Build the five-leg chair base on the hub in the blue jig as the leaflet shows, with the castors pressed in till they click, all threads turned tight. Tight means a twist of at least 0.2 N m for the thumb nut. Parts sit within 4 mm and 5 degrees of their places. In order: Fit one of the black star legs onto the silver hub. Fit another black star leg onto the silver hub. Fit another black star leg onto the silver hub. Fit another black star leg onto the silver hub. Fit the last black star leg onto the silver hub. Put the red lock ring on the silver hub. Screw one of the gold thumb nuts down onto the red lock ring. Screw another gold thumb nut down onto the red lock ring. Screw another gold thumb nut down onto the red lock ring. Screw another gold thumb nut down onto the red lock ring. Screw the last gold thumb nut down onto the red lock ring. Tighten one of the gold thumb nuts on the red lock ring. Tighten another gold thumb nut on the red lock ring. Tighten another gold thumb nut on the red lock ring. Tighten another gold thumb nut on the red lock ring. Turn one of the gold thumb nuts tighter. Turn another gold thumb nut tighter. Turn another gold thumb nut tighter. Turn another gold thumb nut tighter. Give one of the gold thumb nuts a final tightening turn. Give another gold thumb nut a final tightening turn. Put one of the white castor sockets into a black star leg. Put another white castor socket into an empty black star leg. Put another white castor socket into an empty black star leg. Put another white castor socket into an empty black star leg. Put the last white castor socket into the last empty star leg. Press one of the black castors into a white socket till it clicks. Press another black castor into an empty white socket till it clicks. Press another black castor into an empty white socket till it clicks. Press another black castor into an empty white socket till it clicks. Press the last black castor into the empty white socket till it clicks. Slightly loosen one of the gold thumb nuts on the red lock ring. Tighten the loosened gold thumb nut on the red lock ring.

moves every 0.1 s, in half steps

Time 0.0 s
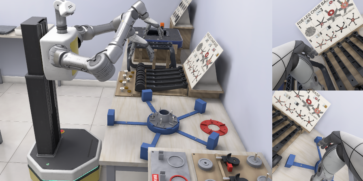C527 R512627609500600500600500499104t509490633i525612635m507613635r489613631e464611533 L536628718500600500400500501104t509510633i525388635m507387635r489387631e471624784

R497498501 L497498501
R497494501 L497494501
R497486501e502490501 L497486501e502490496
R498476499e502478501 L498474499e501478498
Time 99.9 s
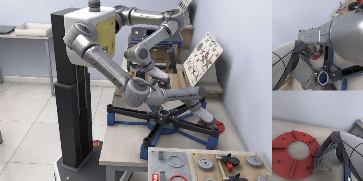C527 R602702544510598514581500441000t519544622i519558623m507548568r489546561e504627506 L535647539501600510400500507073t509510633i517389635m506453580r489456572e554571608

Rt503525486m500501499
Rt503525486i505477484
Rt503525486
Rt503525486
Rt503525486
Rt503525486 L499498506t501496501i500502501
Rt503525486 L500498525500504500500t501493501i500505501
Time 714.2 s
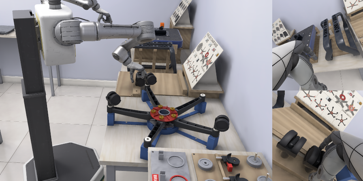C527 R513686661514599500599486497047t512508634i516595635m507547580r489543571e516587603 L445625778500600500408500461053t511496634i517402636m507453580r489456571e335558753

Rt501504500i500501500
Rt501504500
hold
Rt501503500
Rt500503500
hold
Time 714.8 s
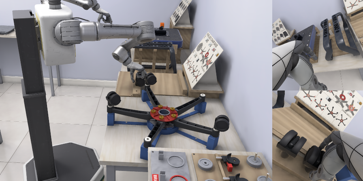C527 R513686661514599500599486497041t513514634i516596635m507547580r489543571e516587603 L445625778500600500408500461053t511496634i517402636m507453580r489456571e335558753

Rt500503500
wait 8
Rt499499500i500497500
Rt500512499i501484500m500500498r500500498
Rt501526495i502470497m500500497r500500497
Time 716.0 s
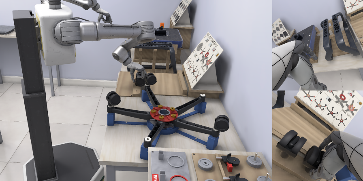C527 R513686661513599500599487497032t513519634i517588636m507547578r489543570e516587603 L445625778500600500408500461053t511496634i517402636m507453580r489456571e335558753

Rt503538489i504459491m500500497r500500497
R501496498t502535489i503467492m500500497r500500497
R501478498t504540486i504462488m500500497r500500497
R501454498t504540486m500500497r500500497
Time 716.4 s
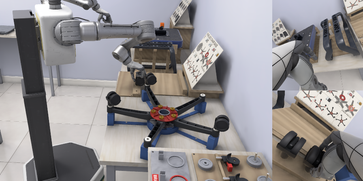C527 R513684662513599500599487497028t514521634i517584635m507547575r489543566e516586603 L445625778500600500408500461053t511496634i517402636m507453580r489456571e335558753

R501424498t504540486m500500497r500500497
R499406497t504540486m500500497r500501497
R497396496t504539486m500500497r500501497
R499396497t504539486m500500497r500501497
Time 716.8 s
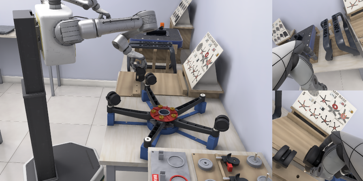C527 R513664661514599500599486497028t514522634i517584635m507547571r489544563e517573600 L445625778500600500408500461053t511496634i517402636m507453580r489456571e335558753

R499396497t504539486m500501497r500501498
R500398496500502500500t504539486
R505404482500504500500t504539486m500501498r500502499
R514412462499506502500t504539486
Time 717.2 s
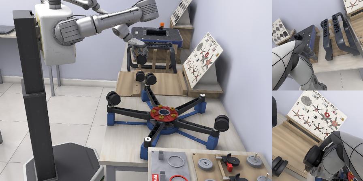C527 R514643659514599500599486495028t514522634i517584635m507548568r489546561e517558594 L445625778500600500408500461053t511496634i517402636m507453580r489456571e335558753

R526440432499510502500t504539486
R537472408501516503500t504539486
R543492396501518503500t504539486
R544498394500518504500t504539486
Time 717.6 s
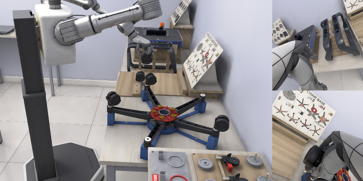C527 R523638640512599499598488484028t514522634i517584635m507548567r489547560e519551576 L445625778500600500408500461053t511496634i517402636m507453580r489456571e335558753

R542498395498518504500t504539486
R542498395499518502500t504539486
R542498395499518502500t504539486
R543498393501518503500t504539486
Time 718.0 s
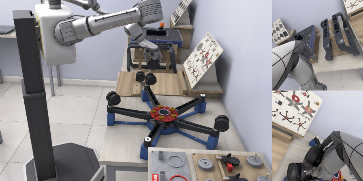C527 R532638618509600498595491472028t514522634i517584635m507548567r489547560e518551553 L445625778500600500408500461053t511496634i517402636m507453580r489456571e335558753

R543498393501518503500t504539486
R543498393501518503500t503539486
R538498393499518502500t503539486e469496412
R535498391499518502500t503539486e464496416
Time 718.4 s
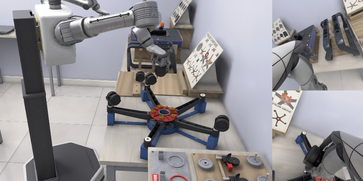C527 R541638595507600497591493459028t514522634i517584635m507548567r489547560e513550532 L445625778500600500408500461053t511496634i517402636m507453580r489456571e335558753

R529496390501518503500t503539486e458498415
R523498387501520503500t503539486
R516498388502520501500t503539486
R510498387502518501500t503539486
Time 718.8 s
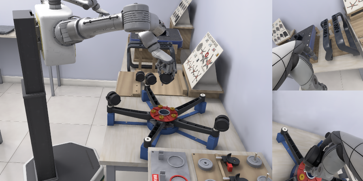C527 R546638572504600498584495447028t514522634i517584635m507548567r489547560e502551513 L445625778500600500408500461053t511496634i517402636m507453580r489456571e335558753

R500498388501518503500t503539486
R492498386501520503500t503539486
R485498387501520503500t503539486
R478498390502518501500t503539486
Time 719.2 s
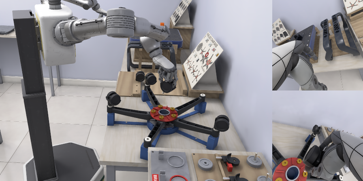C527 R544638547502600499576498435028t514522634i517584635m507548567r489547560e488552496 L445625777500600500408500461053t511496634i517402636m507453580r489456571e335558753

R473498392502518501500t503539486
R468498391501518503500t503539486
R465498394501518503500t503539486
R462498395501518503500t503539486
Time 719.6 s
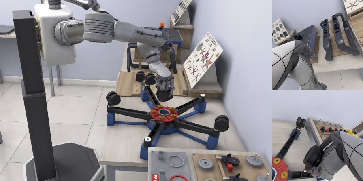C527 R537638524500600501567500426028t514522634i517584635m507548567r489547560e469553483 L445625777500600500408500461053t511496634i517402636m507453580r489456571e335558753

R460496394502518501500t503539486
R461498392502518501500t503539486e412512465
R460498394501518503500t503539486e415512472
R462498395501516503500t503539486e420510479
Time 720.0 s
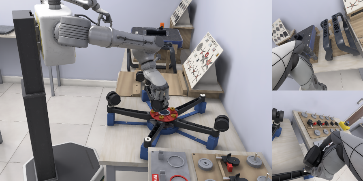C527 R529638501499600502557502418028t514522634i517584635m507548567r489547560e450555476 L445625777500600500408500461053t511496634i517402636m507453580r489456571e335558753

R463504397502516501500t503539486e426508485
R466510404500516500500t503539486e442510489
R473528426500512500500t503539486
R482546454500508500500t503539486
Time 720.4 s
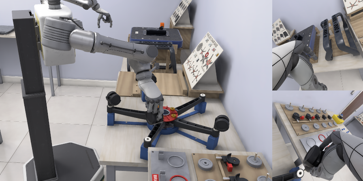C527 R523642483499600503548504413028t514522634i517584635m507548567r489547560e437557473 L445625777500600500408500461053t511496634i517402636m507453580r489456571e335558753

R491556479t503539486
R497554494t503539486
R498544499t503539486
R496534500t503539486
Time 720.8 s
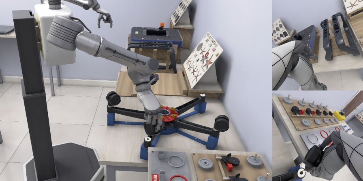C527 R523654481498600503547503412028t514522634i517584635m507548567r489547560e442556474 L445625777500600500408500461053t511496634i517402636m507453580r489456571e336558753

R496518500t503539486
Rt503539486
Rt503539486
Rt503539486
Rt503539486
Rt503539486
Rt503539486
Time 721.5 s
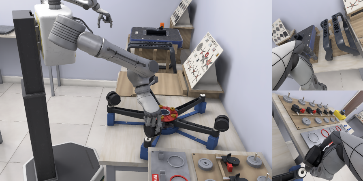C527 R523655481498600503547503412028t514522634i517584635m507548567r489547560e444556474 L445625777500600500408500461053t511496634i517402636m507453580r489456571e335558753

R498498504t503539486
Rt503539486
Rt503539486
Rt503539486
Rt503539486
R496500500t503539486
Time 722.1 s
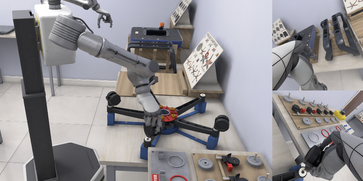C527 R523655482498600503548503412028t514522634i517584635m507548567r489547560e444556474 L445625777500600500408500461053t511496634i517402636m507453580r489456571e335558753

R494508503t503539486e503506499
R494514503t503539486
R496514503t502539486
R497512501t502539486
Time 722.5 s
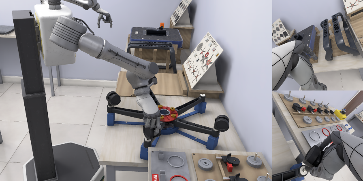C527 R522658482498600503548503412028t514522634i517584635m507548567r489547560e445557474 L445625777500600500408500461053t511496634i517402636m507453580r489456571e335558753

R498508499t502539486
R498504499t502539486
R499500497t502539486
R499500497t502539486
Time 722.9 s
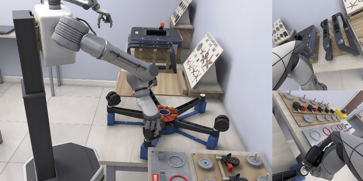C527 R522660482498600503547503412028t514522634i517584635m507548567r489547560e447557475 L445625777500600500408500461053t511496634i517402636m507453580r489456571e335558753

R499500497t502539486
R499498497t502539486
R499498497t502539486
R499500497t502539486
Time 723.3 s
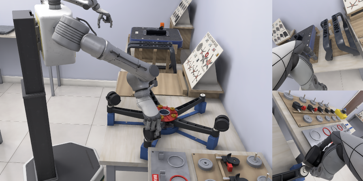C527 R522660482498600503548503412028t514522634i517584635m507548567r489547560e447557475 L445625777500600500408500461053t511496634i517402636m507453580r489456571e335558753

R498502499t502539486
R498502499t502540486
Rt502540486
Rt502540486
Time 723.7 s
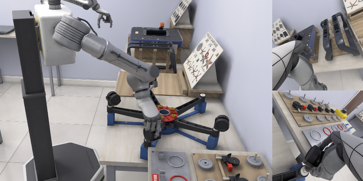C527 R522661481498600503548503412028t514522634i517584635m507548567r489547560e447557475 L445625777500600500408500461053t511496634i517402636m507453580r489456571e335558753

R498498499t502540486
Rt502540486
R497500501498502499500t502540486
R494500506493502496500t502540485
R492500510488500493500t502540485
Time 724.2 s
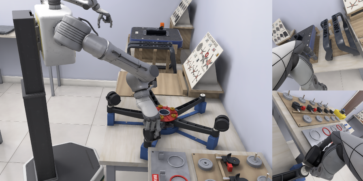C527 R522661482500600500547500412028t514522634i517584635m507548567r489547560e448557475 L445625777500600500408500461053t511496634i517402636m507453580r489456571e335558753

R491502511484500491500t502540486
R491504511484500491500t502539486
R493506512486500492500t502539486
R495508509489500494500t502539486
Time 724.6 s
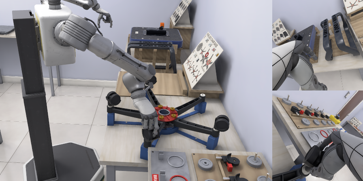C527 R521663484506599489547488412028t514522634i517584635m507548567r489547560e453556476 L445625777500600500408500461053t511496634i517402636m507453580r489456571e335558753

R497510505493500496500t502540486
R496512503496500498500t502540486
R496512503t502539486
R496510500t502539486
